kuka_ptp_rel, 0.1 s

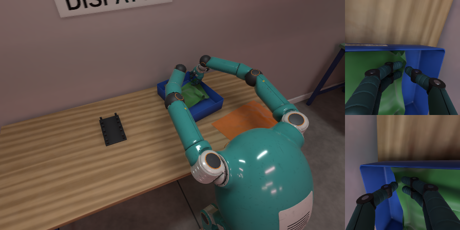R joints 117 39 -88 46 93 -66 -152, 758 -133 73, 40 4 -91, -91 -11 -40, 7, tips 0 -18 144, 12 5 146, -12 6 146. L joints 124 27 -101 44 -81 67 51, 735 53 74, 39 5 -92, 91 12 40, 5, tips 0 14 145, 12 -8 146, -12 -8 146. Torso joints 409. Base. Camera -227 548 977, 61 -32 -72, -46 -89 1

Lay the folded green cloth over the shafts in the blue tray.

R: PTP_REL {A1 0.77, A2 -0.13, A3 -1.96, A4 -0.43, A5 1.84, A6 0.68, A7 -0.36}
R: GRIP(34.7)
R: SET_index({index_x 0.0, index_y 3.6, index_z -0.5})
R: SET_middle({middle_x 0.0, middle_y 1.8, middle_z -0.8})
L: GRIP(35.9)
